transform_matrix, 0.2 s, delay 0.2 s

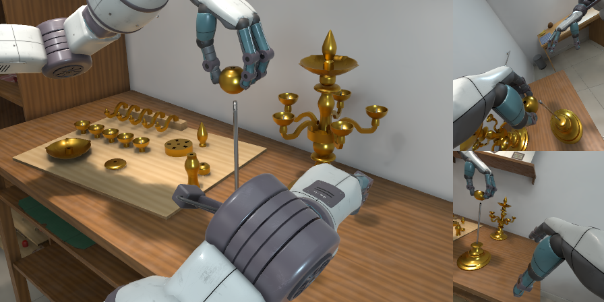R 603 -498 277, 29 43 -86, 88 23 41, 119, tips 21 -14 152, 30 130 154, 6 130 155. L 701 -145 381, 5 -4 -100, -49 87 -5, 42, tips 22 -27 153, 33 -89 155, 9 -89 154. Base. Camera 236 -939 664, 44 79 -42, 86 -50 -3
right matrix: -0.375 0.882 0.286 0.603 0.873 0.232 0.429 -0.498 0.312 0.410 -0.857 0.277; gripper: 0.119; thumb: 0.021 -0.014 0.152; index: 0.030 0.130 0.154; middle: 0.006 0.130 0.155
left matrix: -0.872 -0.487 0.047 0.701 -0.489 0.872 -0.037 -0.145 -0.023 -0.055 -0.998 0.381; gripper: 0.042; thumb: 0.022 -0.027 0.153; index: 0.033 -0.089 0.155; middle: 0.009 -0.089 0.154
base: 0.000 0.000 0.000

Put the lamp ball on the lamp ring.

right matrix: -0.375 0.881 0.287 0.603 0.873 0.232 0.429 -0.498 0.312 0.412 -0.856 0.277
left matrix: -0.877 -0.478 0.051 0.689 -0.480 0.876 -0.045 -0.170 -0.023 -0.064 -0.998 0.383; gripper: 0.027; thumb: 0.023 -0.052 0.147; index: 0.032 -0.075 0.152; middle: 0.009 -0.079 0.151
